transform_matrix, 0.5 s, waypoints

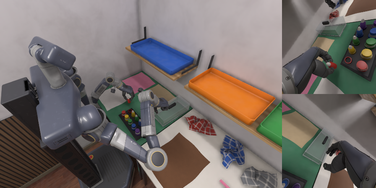R 490 -180 173, 0 0 -100, 100 0 0, 33, tips 15 23 125, 23 71 125, 6 71 125, -10 40 66, -21 39 60. L 407 100 102, -2 0 -100, -83 56 2, 17, tips 15 -29 125, 25 -61 126, 6 -60 125, -10 -43 56, -22 -42 51. Base. Camera 80 -634 915, 37 62 -69, 82 -56 -6
right matrix: -0.002 1.000 0.002 0.490 1.000 0.002 0.002 -0.180 0.002 0.002 -1.000 0.173; gripper: 0.033; thumb: 0.015 0.023 0.125; index: 0.023 0.071 0.125; middle: 0.006 0.071 0.125; ring: -0.010 0.040 0.066; little: -0.021 0.039 0.060
left matrix: -0.561 -0.827 -0.018 0.407 -0.828 0.561 0.005 0.100 0.007 0.018 -1.000 0.102; gripper: 0.017; thumb: 0.015 -0.029 0.125; index: 0.025 -0.061 0.126; middle: 0.006 -0.060 0.125; ring: -0.010 -0.043 0.056; little: -0.022 -0.042 0.051
base: 0.000 0.000 0.000

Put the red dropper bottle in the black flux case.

right gripper: 0.034; thumb: 0.015 0.022 0.125
left matrix: -0.600 -0.800 -0.020 0.385 -0.800 0.600 0.007 0.057 0.006 0.020 -1.000 0.100; gripper: 0.002; thumb: 0.017 -0.041 0.122; index: 0.023 -0.053 0.123; middle: 0.006 -0.056 0.123; ring: -0.010 -0.043 0.055; little: -0.021 -0.041 0.051
